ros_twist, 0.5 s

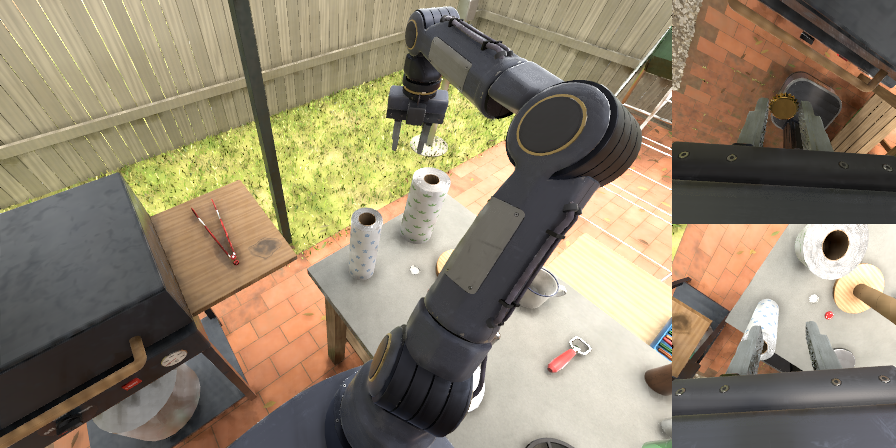R 412 -503 371, 0 0 -100, -72 -69 0, 44. L 384 419 375, 0 0 -100, 42 -91 0, 31. Base. Head -35 50. Camera 35 -45 784, 53 -37 -77, -57 -82 0

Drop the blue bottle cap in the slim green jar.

right_twist: {linear: {x: -0.144, y: -0.182, z: -0.027}, angular: {x: -0.01, y: 0.00, z: -0.04}}
right_gripper: {position: 0.044}
left_twist: {linear: {x: 0.001, y: -0.001, z: 0.000}, angular: {x: 0.00, y: 0.00, z: 0.00}}
left_gripper: {position: 0.029}
cmd_vel: {linear: {x: 0.000, y: 0.000}, angular: {z: 0.000}}
head: {pan: 0.00, tilt: 0.00}
